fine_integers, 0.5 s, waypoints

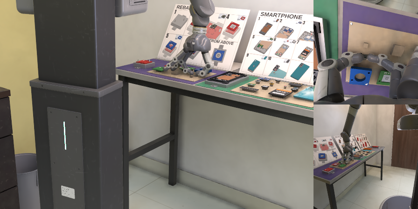R 624 -82 6, -12 4 -99, 10 99 2, 9, tips 0 -18 157, 30 124 158, 0 14 160, -30 121 161. Base. Camera -1024 -674 438, 86 40 -31, 43 -90 2
62365,-8209,644,-1526,-30189,-452,903,0,-1824,15714,3034,12401,15768,0,1409,15972,-3034,12068,16051,0,0,0

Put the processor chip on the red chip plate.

62401,-8163,3318,-1522,-30172,-421,0,0,-1556,15635,3034,11173,16730,0,954,15802,-3034,11023,16824,8,0,1
